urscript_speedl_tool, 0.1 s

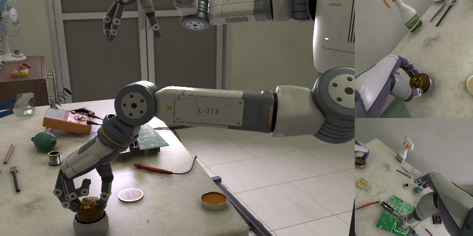R -107 85 913, 0 100 0, -94 0 -34, 96, tips 15 -12 123, 21 106 124, 4 106 125, -13 107 122, -28 104 102. L -173 359 595, -1 100 0, 100 1 4, 34, tips 15 -21 125, 24 -70 126, 6 -70 125, -10 -41 65, -21 -39 59. Camera 1147, -1 31 95, 100 2 0

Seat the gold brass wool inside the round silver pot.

speedl(in_tool([0.000, 0.000, 0.000, 0.00, 0.00, 0.00]), a=5) # right
rq_move(0) # right
set_thumb([0.000, 0.000, 0.000]) # right
set_index([0.000, 0.000, 0.000]) # right
set_middle([0.000, 0.000, 0.000]) # right
set_ring([0.000, 0.000, 0.000]) # right
set_little([0.000, 0.000, 0.000]) # right
speedl(in_tool([-0.003, 0.001, 0.033, 0.00, 0.00, 0.00]), a=5) # left
rq_move(206) # left
set_thumb([0.000, 0.000, 0.000]) # left
set_index([0.000, 0.000, 0.000]) # left
set_middle([0.000, 0.000, 0.000]) # left
set_ring([0.000, 0.000, 0.000]) # left
set_little([0.000, 0.000, 0.000]) # left
